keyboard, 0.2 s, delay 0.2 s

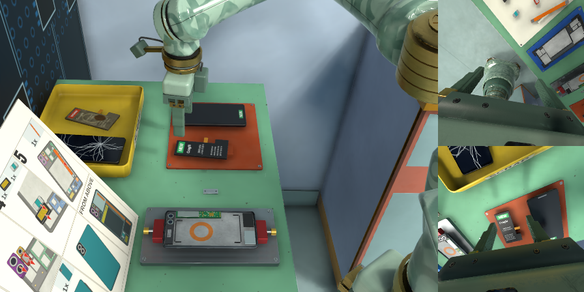R -50 539 668, -1 100 1, 15 -1 99, 63. L 176 433 163, 0 100 0, -59 0 81, 110. Base. Camera 612, 3 67 74, 100 -4 0

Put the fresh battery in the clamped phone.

R> d20 f6 s6 q1
